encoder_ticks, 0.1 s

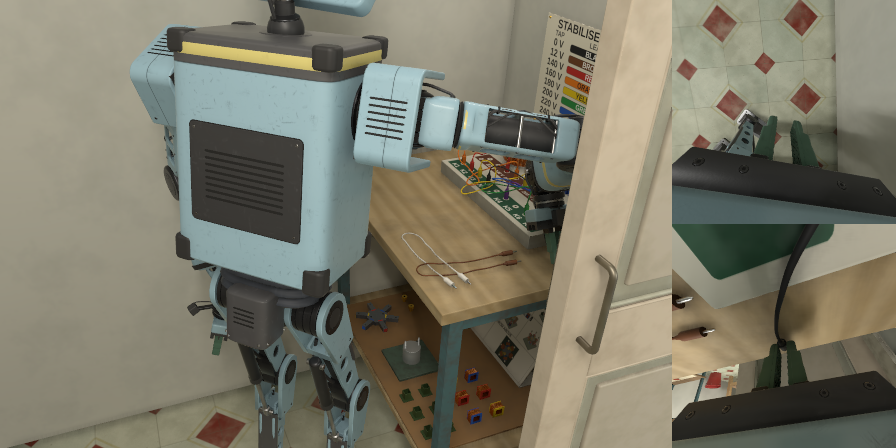R joints 81 71 -106 94 -107 88 168, 295 -538 849, -40 -35 -85, 66 -75 0, 10. L joints 31 25 -123 62 29 -41 33, 34 288 474, -15 21 -97, 88 47 -4, 20. Torso joints 509. Base. Camera -1015 -618 1682, 77 38 -52, 44 -90 -2
2964,2852,841,3120,826,3050,3965,10,2398,2329,644,2754,2383,1586,2425,20,509,0,0,2048

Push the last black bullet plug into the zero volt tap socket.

2990,2876,856,3161,819,3084,3945,0,2398,2329,644,2754,2384,1586,2425,20,509,0,0,2048
